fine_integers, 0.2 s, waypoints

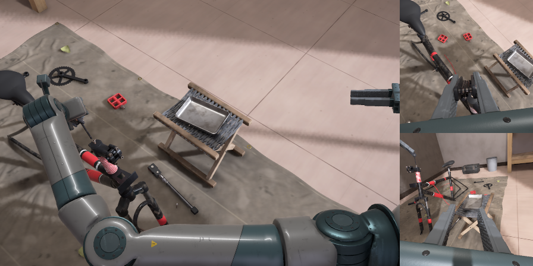R 649 -87 586, 33 91 -26, 85 -41 -33, 45. L 558 815 711, 60 0 -80, 26 -95 20, 28. Camera -166 537 1596, 58 -7 -81, -11 -99 1
64924,-8728,58644,-17935,-8335,-10772,4479,55818,81550,71135,28434,4713,9485,2811

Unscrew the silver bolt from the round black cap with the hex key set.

64934,-8709,58633,-17940,-8336,-10769,4479,55951,82039,71181,26981,874,9914,0
